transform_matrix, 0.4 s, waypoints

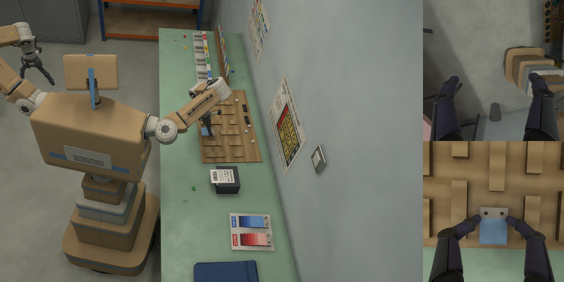R 384 -462 34, 10 -34 -94, -96 -27 0, 44, tips 0 -31 146, 0 30 147. L 289 414 234, 0 0 -100, 0 -100 0, 126, tips 0 75 146, 0 -74 147. Base. Camera -859 -441 1528, 62 -2 -79, 16 -98 15
right matrix: 0.256 -0.962 0.096 0.384 -0.899 -0.274 -0.341 -0.462 0.355 0.001 -0.935 0.034; gripper: 0.044; thumb: 0.000 -0.031 0.146; index: 0.000 0.030 0.147
left matrix: 1.000 0.001 -0.002 0.289 0.001 -1.000 -0.001 0.414 -0.002 0.001 -1.000 0.234; gripper: 0.126; thumb: 0.000 0.075 0.146; index: 0.000 -0.074 0.147
base: 0.000 0.000 0.000

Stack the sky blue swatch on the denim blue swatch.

right gripper: 0.022; thumb: 0.000 -0.001 0.136; index: 0.000 -0.011 0.129
